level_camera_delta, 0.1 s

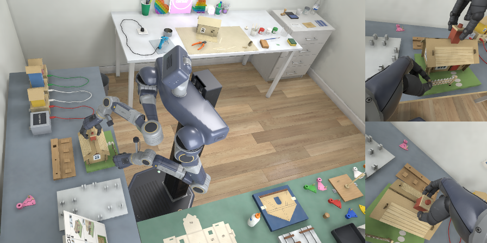R -286 1237 935, 2 100 0, -93 2 -37, 43, tips 15 17 124, 24 76 125, 7 75 125, -10 40 63, -21 39 57. L -144 1333 878, -31 72 62, 88 -3 47, 0, tips 16 -38 124, 17 -55 125, 6 -45 66, -10 -42 59, -22 -40 53. Base. Camera 2147, 13 74 66, 99 -17 0

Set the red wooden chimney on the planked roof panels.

R500500500500500500501t500499500i500500499m499501501r500500503l500500502 L500500500500500500500t500494498i501506498m500500500r500501500l500500500 B500500500
